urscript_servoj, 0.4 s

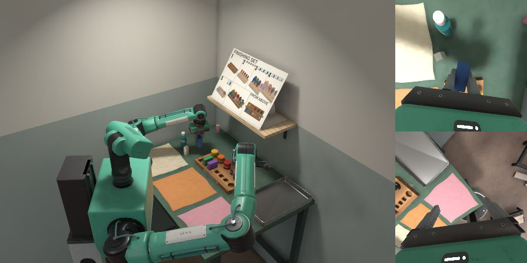R joints 106 9 -85 87 -74 98 -99, 534 68 267, 0 0 -100, 0 -100 0, 110. L joints -44 76 57 100 73 -105 101, 377 710 111, -3 15 -99, 96 27 1, 25. Torso joints 542. Base. Camera 299 -1094 1321, 3 84 -54, 100 -5 -1
servoj([1.8576, 0.1537, -1.4752, 1.5249, -1.2920, 1.7178, -1.7358]) # right
rq_move(0) # right
servoj([-0.7709, 1.3242, 0.9968, 1.7413, 1.2687, -1.8274, 1.7661]) # left
rq_move(196) # left
set_torso([0.542])
set_base([0.000, 0.000, 0.0000])

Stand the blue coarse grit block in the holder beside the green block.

servoj([-0.7621, 1.3062, 0.9977, 1.7995, 1.2710, -1.8042, 1.5416]) # left
rq_move(207) # left
set_base([0.000, 0.000, -0.0001])
